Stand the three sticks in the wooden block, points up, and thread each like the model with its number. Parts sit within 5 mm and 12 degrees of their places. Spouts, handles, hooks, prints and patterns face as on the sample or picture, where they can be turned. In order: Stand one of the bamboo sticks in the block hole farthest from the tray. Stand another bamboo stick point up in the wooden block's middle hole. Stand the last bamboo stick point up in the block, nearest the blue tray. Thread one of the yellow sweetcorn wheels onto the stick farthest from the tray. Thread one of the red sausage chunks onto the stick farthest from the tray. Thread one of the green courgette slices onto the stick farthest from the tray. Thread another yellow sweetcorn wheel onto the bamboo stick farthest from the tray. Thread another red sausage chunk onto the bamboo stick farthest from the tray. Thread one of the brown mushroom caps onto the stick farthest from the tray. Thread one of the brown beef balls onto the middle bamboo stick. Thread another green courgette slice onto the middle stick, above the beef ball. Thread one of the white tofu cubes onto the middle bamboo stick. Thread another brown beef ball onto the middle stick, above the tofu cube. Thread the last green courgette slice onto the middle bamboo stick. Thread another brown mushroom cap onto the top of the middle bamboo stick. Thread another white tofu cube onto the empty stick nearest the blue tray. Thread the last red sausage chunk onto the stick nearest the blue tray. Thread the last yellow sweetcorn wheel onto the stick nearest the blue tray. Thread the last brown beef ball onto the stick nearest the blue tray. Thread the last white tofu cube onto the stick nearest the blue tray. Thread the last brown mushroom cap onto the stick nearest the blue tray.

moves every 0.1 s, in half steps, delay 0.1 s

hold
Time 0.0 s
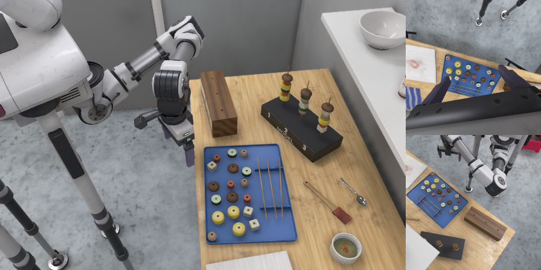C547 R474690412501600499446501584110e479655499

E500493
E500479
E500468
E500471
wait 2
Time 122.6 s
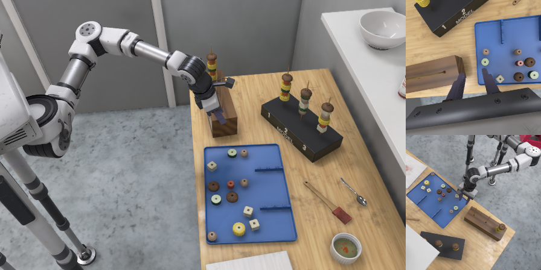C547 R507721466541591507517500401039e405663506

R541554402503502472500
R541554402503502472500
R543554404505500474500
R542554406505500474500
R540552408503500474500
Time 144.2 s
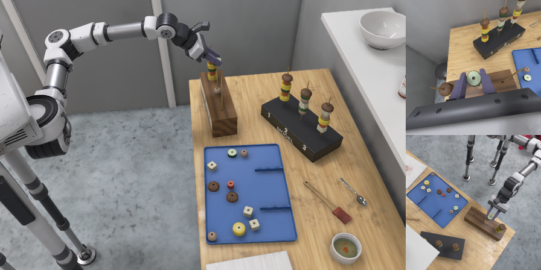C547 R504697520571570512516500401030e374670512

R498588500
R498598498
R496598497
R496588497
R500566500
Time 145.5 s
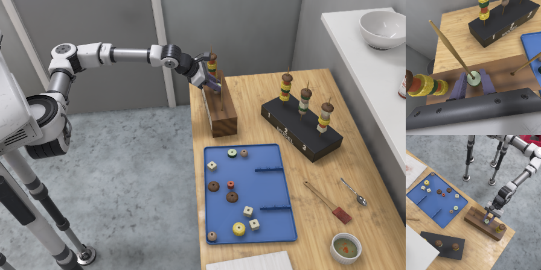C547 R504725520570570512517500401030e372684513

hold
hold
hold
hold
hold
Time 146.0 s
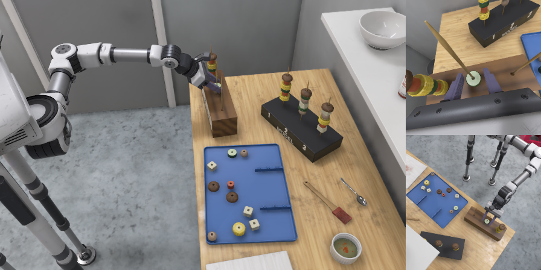C547 R504726520570570512517500401045e372684513

R480482498
R459464492500500500497
R437460478
R435474457500504500500
R463496430500508500497
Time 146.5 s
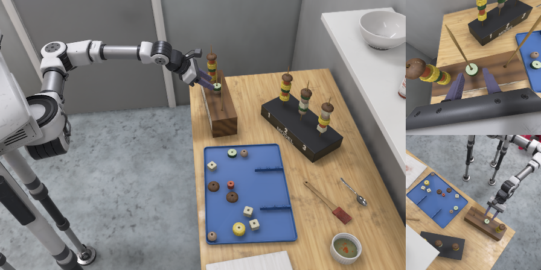C547 R493719515570570512516501401042e362680511

R498512406500512500500
R525522393500514502497
R531522392500514502500
R533522392500514500500
R533522392498514500500e560512507
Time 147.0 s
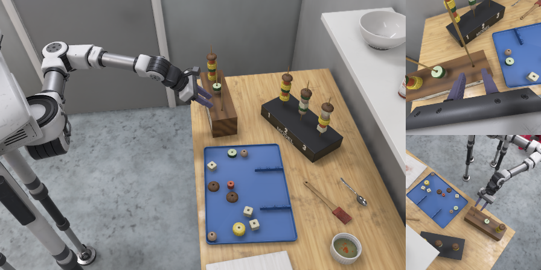C547 R497723490571570504505501400036e369682512

R533522392498514500500e566508505
R533522394500512500500
R531524394500512500500
R533520394500514500500
R531522394500514500500
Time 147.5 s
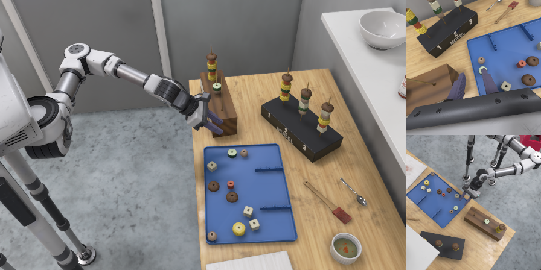C547 R506729463571570496493500400036e388686513

R533522394500514500500
R533522394500512500500e589518482
R533522394500512500500e592516475
R531522394500514500500e592518469
R531524394500514500500e588522466
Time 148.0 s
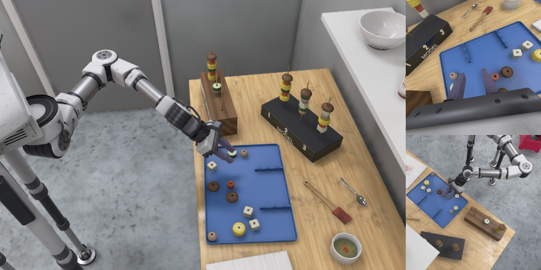C547 R514735435570570487482500402036e411691507

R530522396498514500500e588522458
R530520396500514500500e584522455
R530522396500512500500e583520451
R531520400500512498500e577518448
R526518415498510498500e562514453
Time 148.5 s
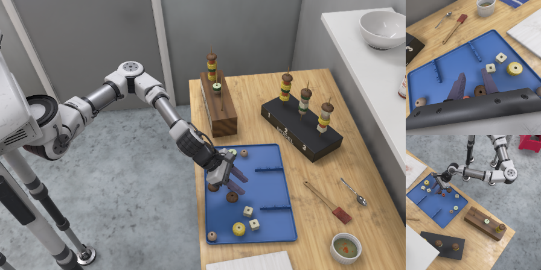C547 R522741409568570479471500404036e432696496

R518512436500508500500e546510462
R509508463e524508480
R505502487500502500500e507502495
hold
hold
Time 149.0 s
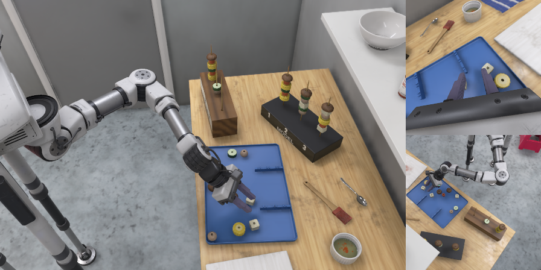C547 R525742400567570477467500406036e439697490

R505500525
R511500551
R514500564
R514500556
R508500534
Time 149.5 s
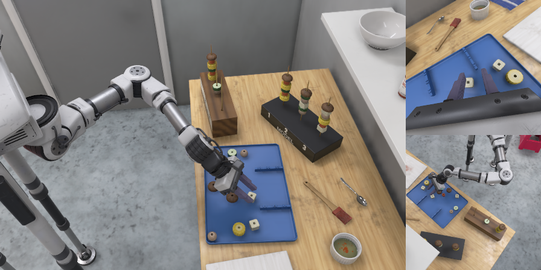C547 R528742411567570477467500406036e433696495

hold
hold
R500500500
R500502500500502500500
R502514502500508500500
R504526503500514500500
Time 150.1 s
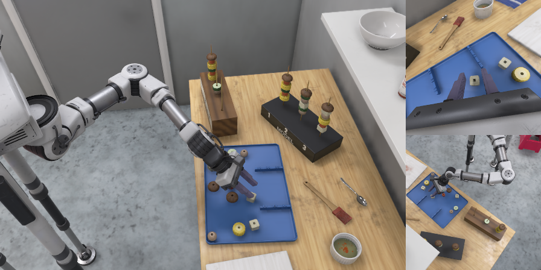C547 R528743412567570475465500406036e431696496

R505538505500514500500
R504544503500512500500e496512501
R502542502e496514501
R500532500
R500516500
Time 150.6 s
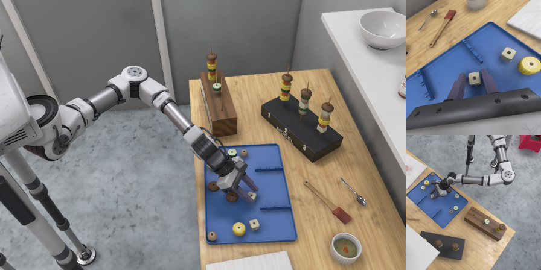C547 R529753413565570470458500409036e430699496

R500506500
hold
R500500500500500500497
R500500500500500500496
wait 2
R500500500500500500497
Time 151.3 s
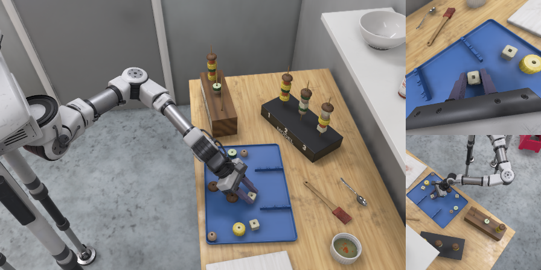C547 R529754413565570470458500409032e430700496

hold
R500500500500500500497
hold
R500500500500500500497
hold
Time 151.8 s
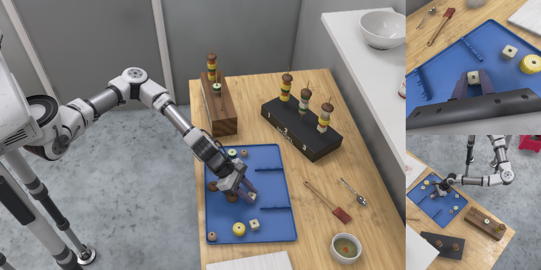C547 R529754413565570470458500409025e430700496

hold
hold
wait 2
R497470504
R493440513500498500500
R480424539500494500500
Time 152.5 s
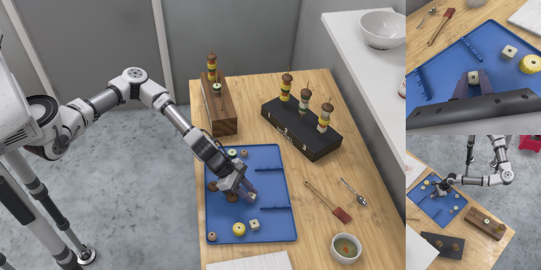C547 R528750414565570470458500409024e429697497

R463430564500488500500e444454538
R454436583500484500500e427454543
R452438591500482500500e416454543
R451442594500482500500
R453440595500484500500
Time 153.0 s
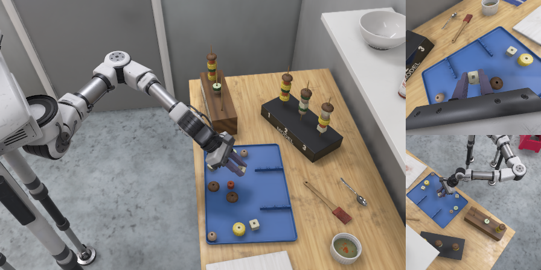C547 R518733432568570478469501405024e411685508

R457440596500484500500
R461440596500482500500
R463442599500482500500e414458512
R467440599500482500500
R469438600500482500500
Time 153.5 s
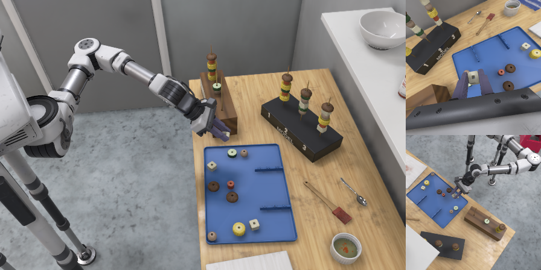C547 R507717457571570489484501401024e388675512

R471440600500482500500
R474438603500482500500
R476438603500482500500
R478438604500480500500
R478440602500480500500
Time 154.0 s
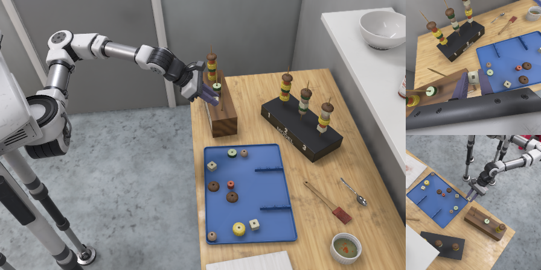C547 R500701482572570500500500400024e372669511

R478440602500482502500
R479440598500484500500
R480450584500484500500
R486462564500488500500
R493478537
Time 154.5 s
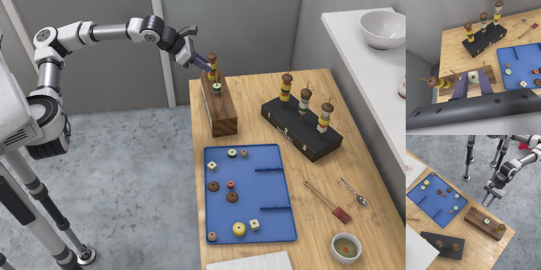C547 R494687506570570510515500401024e365665510

R497492514502498500500
hold
hold
R517502519
R535504539
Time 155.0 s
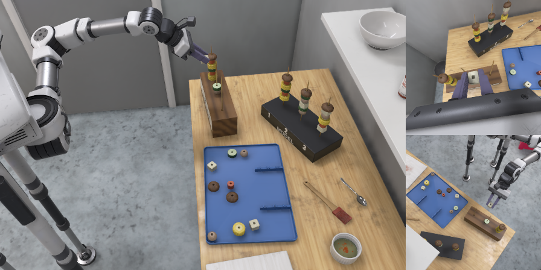C547 R494685509570570512516501401024e366665510

R545506549
R542510547
R528520532
R513530517
R503534505
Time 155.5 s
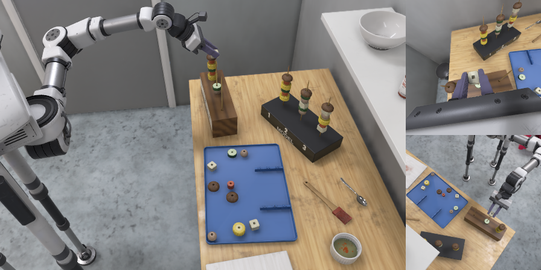C547 R503689520570570512516500401024e374668511

R500532500500498500510
R500520500
hold
R500502500
hold
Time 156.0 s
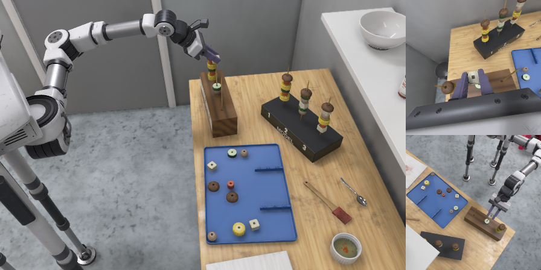C547 R503694520570570512517500401029e373670512

hold
hold
hold
R500492500498500508500
R500484500496500520500
R500474500496500530500
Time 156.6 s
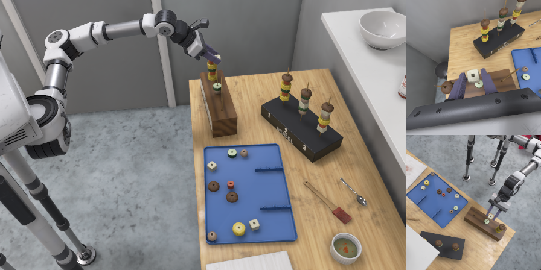C547 R503693520567573512517500401034e376667511

R498470500495500536476
R498472500493500537500
R500480502492500539500
R500490500494500540500
R500498500494500540500
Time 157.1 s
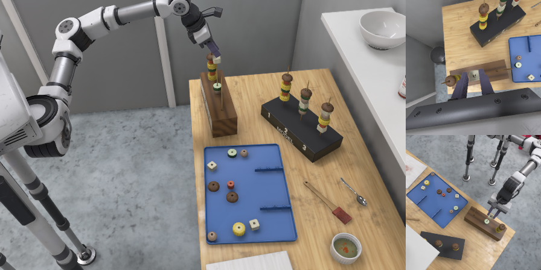C547 R503687520541591507517500401011e394655507

R500504500495500538500
R502504500495500538500
R500504500495500536500
R500504500496500532500
R500514500497500524500
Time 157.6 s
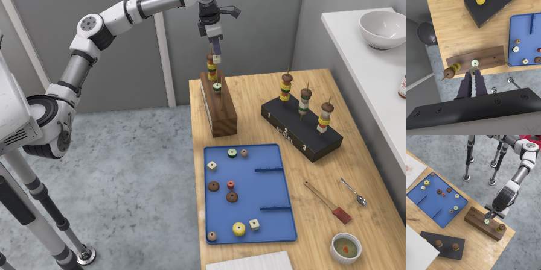C547 R503688520510600501517500401009e414652499

R500524500497500514500
R500534500
R500540502
R500538500503500494500
R500536500502500488500
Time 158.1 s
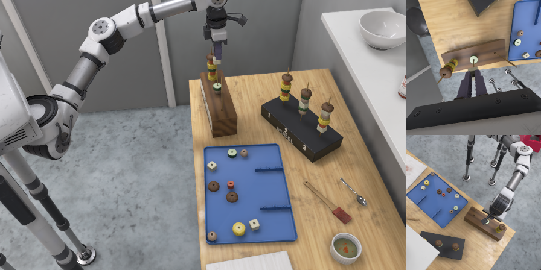C547 R503695520501600500517500401009e416655500

R500534500504500478500
R500536500504500470500
R500538500505500464500
R500540500505500462500
R500540500506500460500
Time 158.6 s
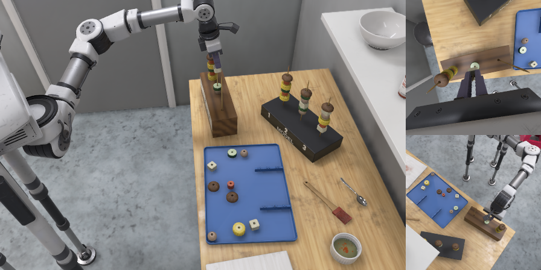C547 R503703520524597504517500401009e398661508

R500540500506500460500
R500540500506500460500
R502540500505500462500
R502536500504500466500
R502532500506500471500
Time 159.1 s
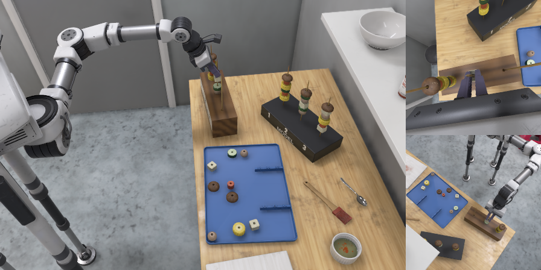C547 R503713520555583509517500401009e380672512

R502526500505500476500
R500520500504500480500
R500512500
R500506500
hold
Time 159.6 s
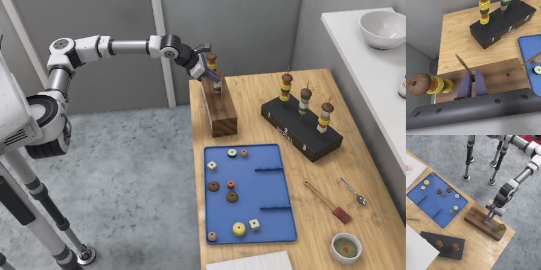C547 R503717520568573512517501401009e373679513

hold
R498496500
R490490498
R471476490
R456468477500500498529
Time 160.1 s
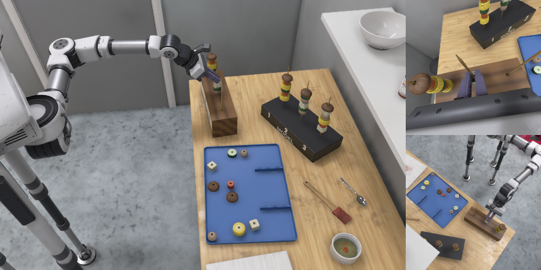C547 R502716519567573512517501401009e371677512

R464476442
R483492409
R501506388
R510510384498500498500
R520520386
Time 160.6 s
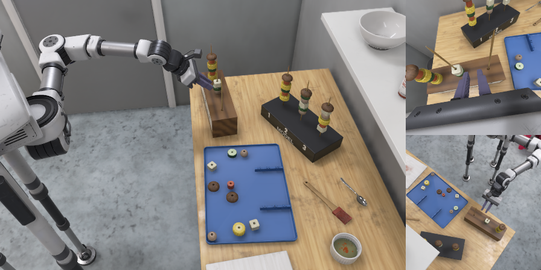C547 R496713500568572512517501401032e369674512

R529530392
R543544402500500498500
R557554415
R565566429
R571570440
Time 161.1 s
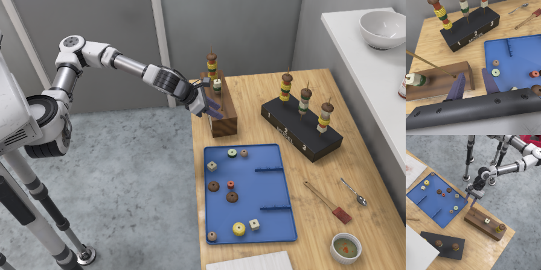C547 R507723475570571512517500401038e390680512

R572572445e597544484
R569570446500500498500
R558560454
R546544464
R526524481
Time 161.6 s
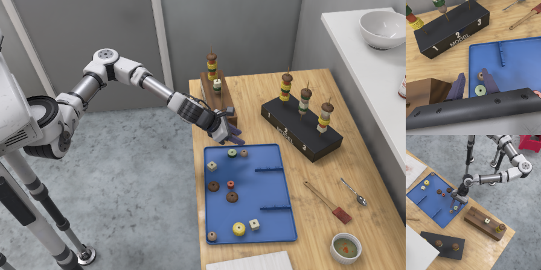C547 R524740462570570512517500401038e411691507

hold
hold
hold
hold
R500518500
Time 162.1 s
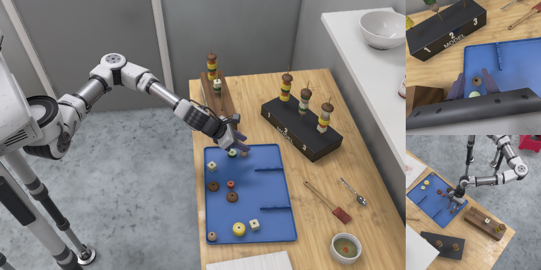C547 R526742460570570512517500401038e413692507

R500536500
R500546500
R500542500e500518498
R500534500e500514498
R500526498
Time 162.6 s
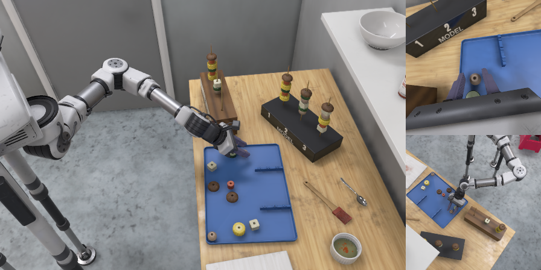C547 R526752460570570512517500401038e413697506

hold
R500504500
hold
R500500502500500500497
R500500500500500500496
R500500500
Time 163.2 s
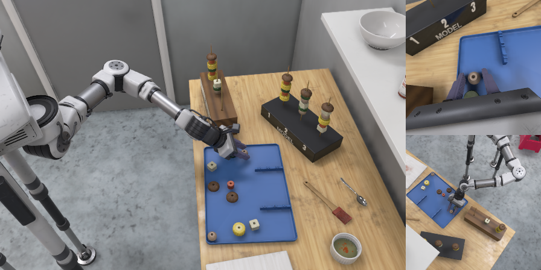C547 R526753460570570512517500401037e413698506

hold
R500500500500500500497
hold
R500500500500500500497
hold
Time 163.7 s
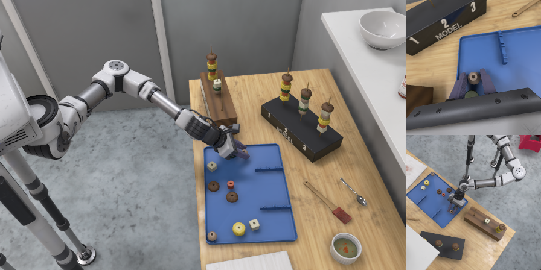C547 R526753460570570512517500401029e413698506

R500500500500500500497
hold
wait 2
R498472502
R495444507
R481424523
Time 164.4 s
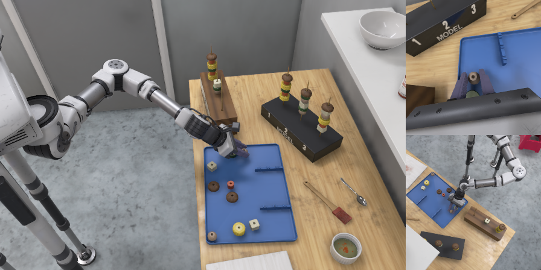C547 R526748461570570512517500401027e412695507

R466420538e451440521
R455420554e432438526
R450422560
R447424561
R447424561
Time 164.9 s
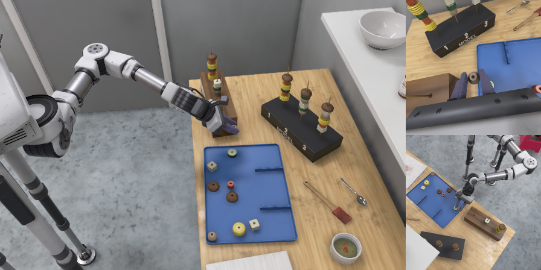C547 R514728473570570512517500401027e395681512

R447422563e413446506
R448424561e416450500
R447424563e420454495
R449424564
R455422565
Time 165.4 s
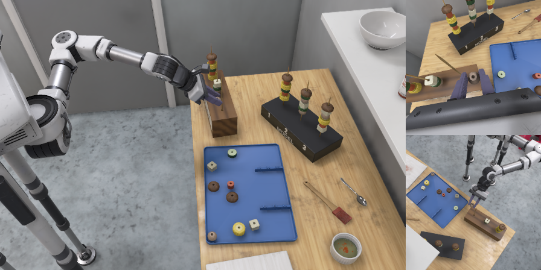C547 R501708489570570512517500401027e374669512

R461420566
R470420570
R481422570
R493434560
R499450547
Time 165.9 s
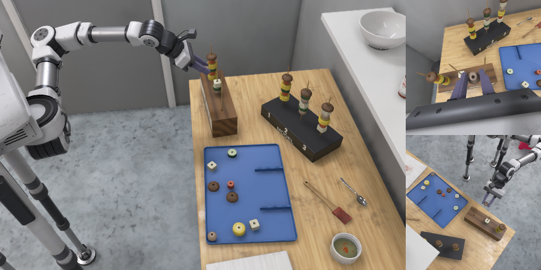C547 R494689506570570512517500401027e364664509

R501472527
hold
hold
hold
hold
R517502518
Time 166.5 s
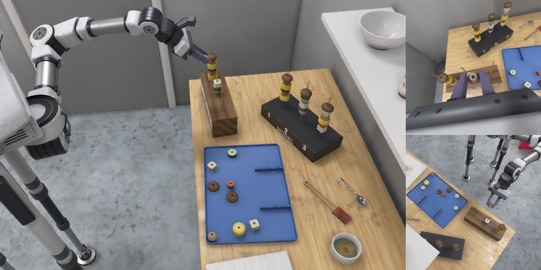C547 R494685509570570512517500401027e365663509

R534504535
R548506548
R545508549
R534514535
R519522520
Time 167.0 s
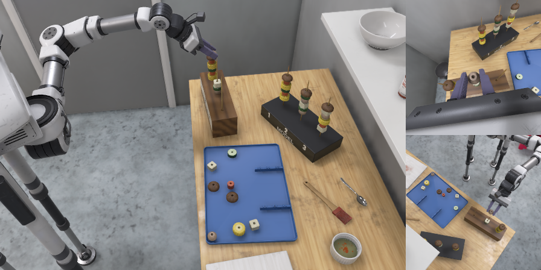C547 R503686519570571512517500401027e374666511

R507526507
R500526502
R498516500
hold
hold
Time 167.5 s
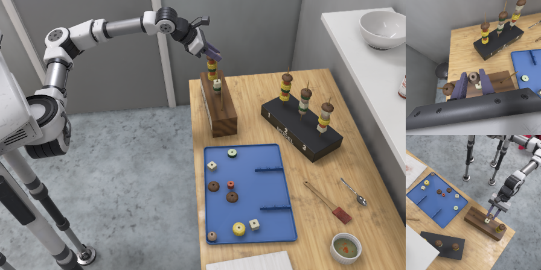C547 R504691520570570512517500401027e374668511

hold
R500502500500500500509
hold
hold
hold
hold
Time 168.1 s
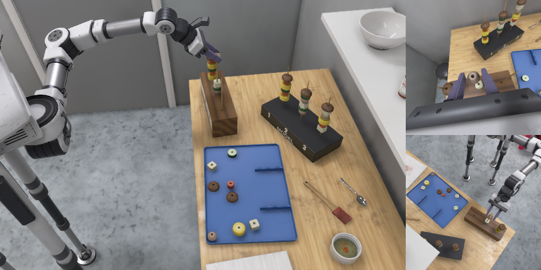C547 R504692520570570512517500401036e374668511

hold
R500492500498500510500
R500486502498500522500
R498478500496500532500
R498476500495500536473
R498478500493500537500
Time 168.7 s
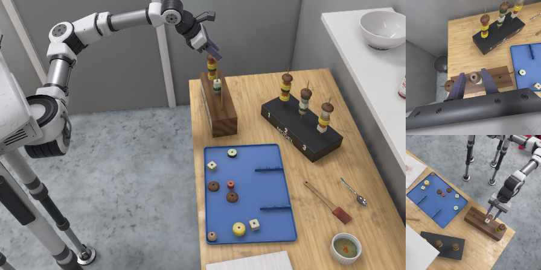C547 R504688520555583510517500401036e383660509

R498484500492500539500
R498494502494500540500
R500500500494500540500
R502504500494500540500
R502504500494500540500
